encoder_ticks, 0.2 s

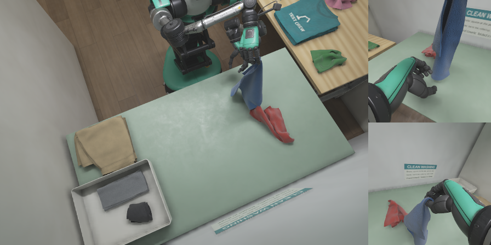R joints 131 4 -75 75 48 -104 105, 620 53 374, 52 17 -84, 70 -65 30, 0, tips 18 46 122, 24 59 127, 4 53 124, -12 49 122, -27 51 109. L joints 59 26 -41 136 12 -110 105, 515 54 144, 45 -49 -74, -76 -65 -3, 37, tips 15 -21 124, 21 -73 126, 4 -73 126, -13 -74 121, -28 -76 109. Torso joints 135. Base. Camera 997 -421 1206, -27 9 -96, 38 92 -2
3541,2095,1192,2901,2592,860,3245,0,18,46,122,24,59,127,4,53,124,-12,49,122,-27,51,109,2725,2344,1582,3601,2186,796,3246,37,15,-21,124,21,-73,126,4,-73,126,-13,-74,121,-28,-76,109,135,0,0,2048

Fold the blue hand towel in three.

3541,2095,1193,2901,2592,860,3246,0,20,73,107,20,36,117,5,45,120,-12,50,122,-27,52,109,2729,2316,1540,3600,2089,764,3321,38,15,-20,124,21,-73,126,4,-74,126,-13,-75,121,-28,-77,109,135,0,0,2048
